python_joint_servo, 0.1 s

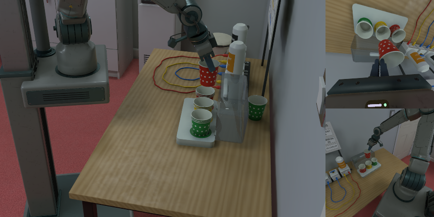R joints 83 36 66 118 -35 28 3, 517 -196 264, 42 11 -90, 0 99 12, 4. Torso joints 550. Base. Camera 163 -1371 856, 14 84 -53, 99 -15 2
arm.servo_j([1.446, 0.626, 1.157, 2.064, -0.604, 0.497, 0.044])
arm.gripper.move(0.004)
torso.move(0.550)
base.move(0.000, 0.000, 0.000)

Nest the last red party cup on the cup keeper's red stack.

arm.servo_j([1.346, 0.656, 1.124, 2.108, -0.647, 0.447, 0.021])
arm.gripper.move(0.000)
